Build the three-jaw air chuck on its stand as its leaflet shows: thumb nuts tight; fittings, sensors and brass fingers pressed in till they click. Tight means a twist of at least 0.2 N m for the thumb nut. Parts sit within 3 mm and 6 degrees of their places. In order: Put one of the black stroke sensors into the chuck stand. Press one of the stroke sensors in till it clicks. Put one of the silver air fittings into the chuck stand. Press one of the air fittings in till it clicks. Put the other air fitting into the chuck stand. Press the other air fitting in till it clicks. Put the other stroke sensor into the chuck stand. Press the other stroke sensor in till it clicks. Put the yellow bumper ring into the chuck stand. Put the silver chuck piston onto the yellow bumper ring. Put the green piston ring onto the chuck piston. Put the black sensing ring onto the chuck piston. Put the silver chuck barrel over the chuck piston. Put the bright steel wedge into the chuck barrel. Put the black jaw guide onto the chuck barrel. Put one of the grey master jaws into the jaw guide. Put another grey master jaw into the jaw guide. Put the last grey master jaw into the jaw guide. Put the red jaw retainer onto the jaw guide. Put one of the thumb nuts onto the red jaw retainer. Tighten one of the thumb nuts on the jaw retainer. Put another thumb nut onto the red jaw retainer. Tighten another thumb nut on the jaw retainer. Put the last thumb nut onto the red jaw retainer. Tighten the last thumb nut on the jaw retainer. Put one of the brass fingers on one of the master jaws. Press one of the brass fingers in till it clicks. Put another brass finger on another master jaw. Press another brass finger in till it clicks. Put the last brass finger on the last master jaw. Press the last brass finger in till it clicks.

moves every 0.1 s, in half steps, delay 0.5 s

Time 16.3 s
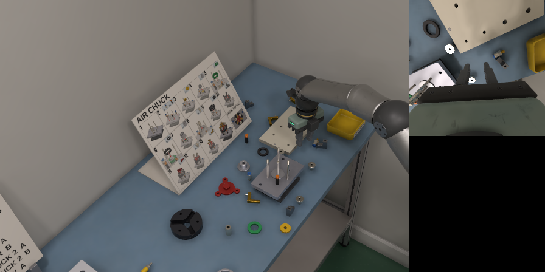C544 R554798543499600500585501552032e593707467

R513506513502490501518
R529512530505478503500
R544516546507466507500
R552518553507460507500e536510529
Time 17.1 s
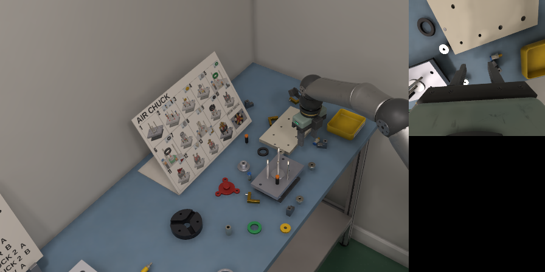C544 R560800549497600503576501565050e597708471

R500500500
hold
hold
hold
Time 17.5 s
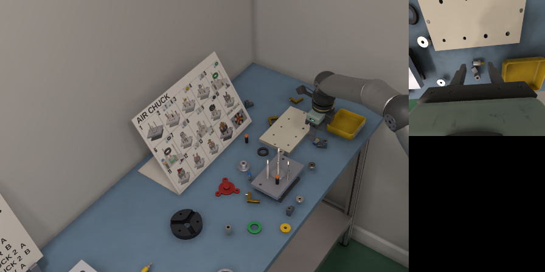C544 R567803555493600505563500578050e602710475

R500516500
R500532500
R500540500
R502536501
R500524500
R500512500
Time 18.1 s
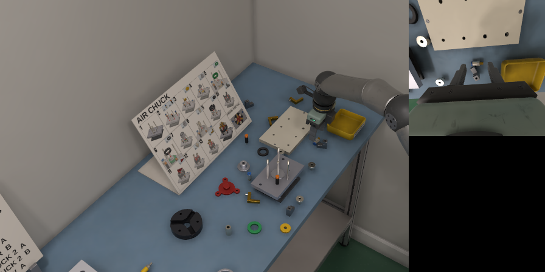C544 R567803556493600505563500578050e602710475

R500504500501500498500
hold
hold
R500500500500500500472
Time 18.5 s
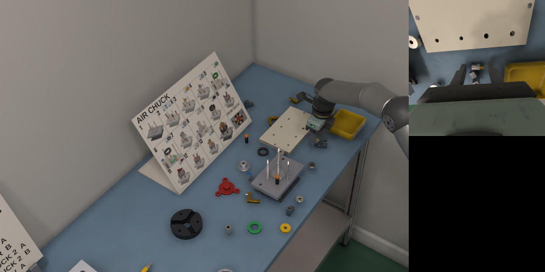C544 R567811556493600505563500578050e601713477

hold
hold
hold
R500496500
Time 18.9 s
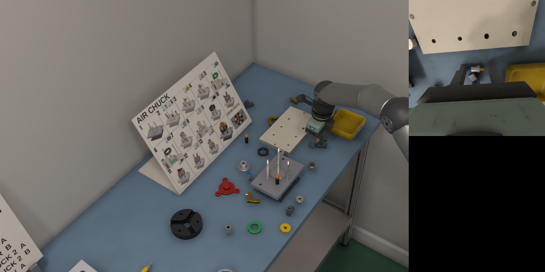C544 R567812556494600506563500578050e601714477

R500480500
R500458500
R500430500
R500410500
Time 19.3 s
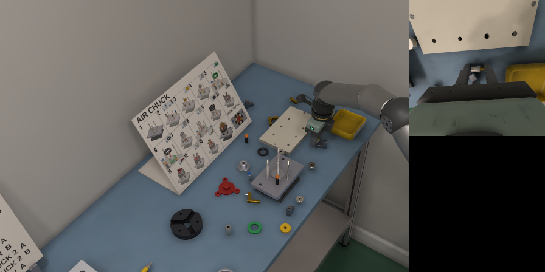C544 R567812556493600506563500578033e601714477

R498400496
R490402489
R476410474500498500500
R462420460500496500500
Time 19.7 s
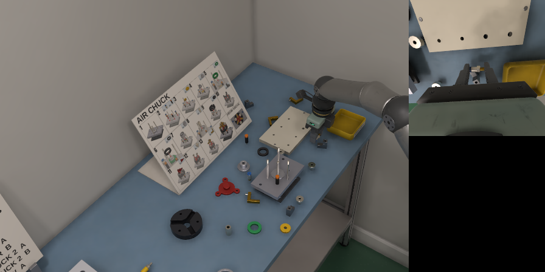C544 R567803556493600506563500578033e602710475

R445442445498496499500
R435466434498496499500
R431486429500494500500
R431496426499494502500
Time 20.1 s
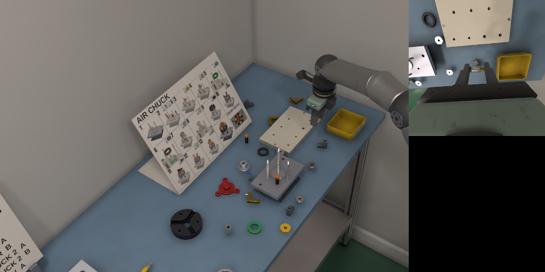C544 R564781553493600506562499578033e603702468

R429500425499496502500
R428500427500494500500
R429500425500494500500
R428500427500494500500
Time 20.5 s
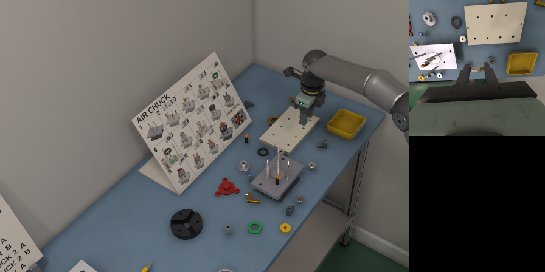C544 R551772539493600506559499581033e599695459

R430500428500494500500
R429502425
R429500425500496500500
R429500425500494500500
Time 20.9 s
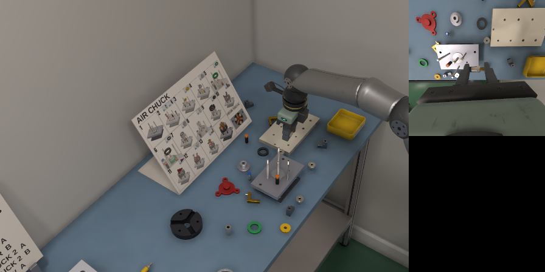C544 R534772522493600505556500583033e594692451

R428502427499494502500
R430504428499494502500
R431514429500494500500
R435530431500494500500
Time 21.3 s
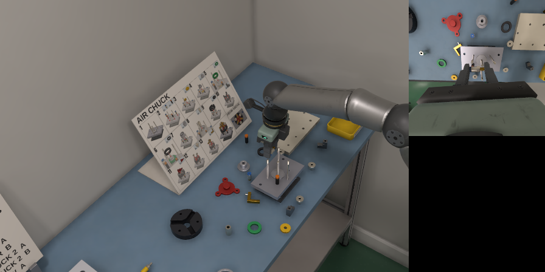C544 R519772505493600505553500585033e589692444

R443554441
R456572454500498500500e459528486
R472590473e464530494
R487596487499498502500e470532503
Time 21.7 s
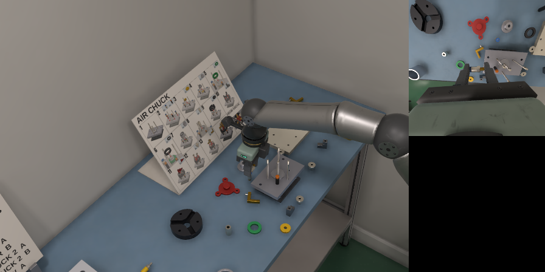C544 R503774489492600504549500587033e581694439

R498594496e476532509
R499584497e479530511
R498564499e483524508
R499540502e490516505
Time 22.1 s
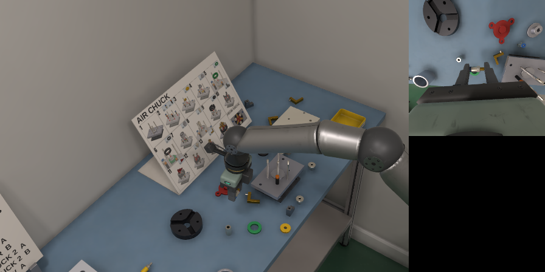C544 R492789479493600504547500588033e572700437

R502518501e495508504
Re499500502
R501500498
hold
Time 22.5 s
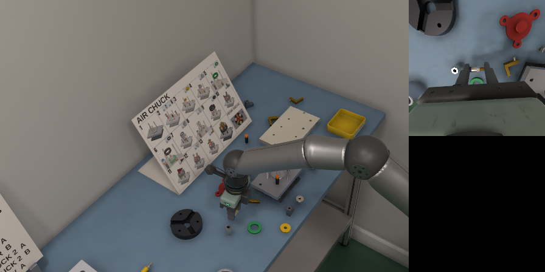C544 R492808478492600504547501588033e567707439

R500500500
hold
R500502500501500498500
R500506500500500496500
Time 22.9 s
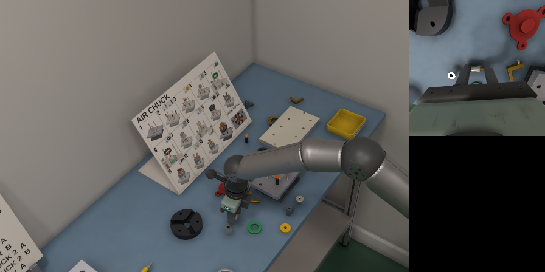C544 R492810478492600504547501588033e567708439

R500508500499502494500
R500508500
R500504500
hold
hold
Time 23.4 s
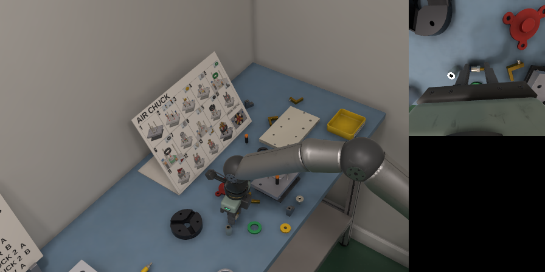C544 R492811478493600504547500588033e566709439

R500500500500500500510
R500500500500500500507
hold
hold
R500490500
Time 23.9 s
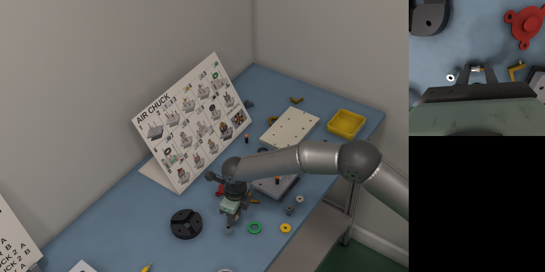C544 R492812478495600503547500588033e565710439

R500472500501502498500
R500452500504514498500
R499440497509532496500
R499446497513544494500
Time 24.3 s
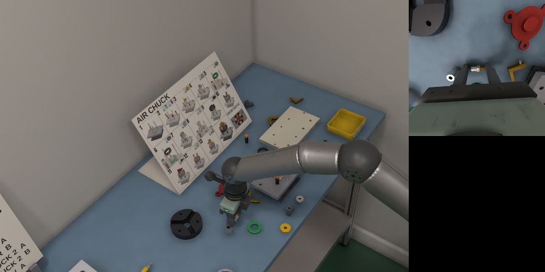C544 R492812478495600503547500588040e565710439

R499464497516550493500
R500480500519554496492
R499488497521554497500
R499496497522554499500
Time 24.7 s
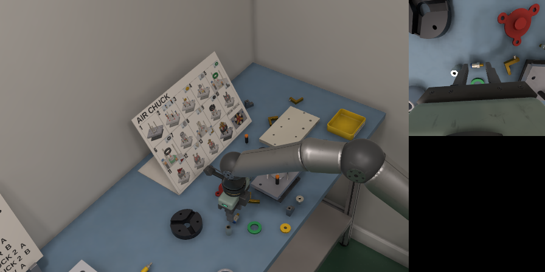C544 R492802478497600507558496581040e566706435

R499502497522554502500
R499502497524552503500
R499504497526552504500
R501506498526552507500
